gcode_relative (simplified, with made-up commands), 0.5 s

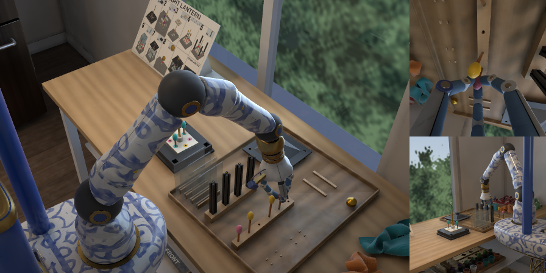R 530 -147 91, 14 -20 -97, 44 89 -12, 11, tips 0 -14 146, 11 7 146, -12 7 146. Base. Camera -173 -707 1135, 45 58 -68, 79 -61 0

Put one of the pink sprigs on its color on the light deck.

G91 G1 X1.7 Y4.7 Z52.6 A0.0 B0.0 C0.0 S0.0
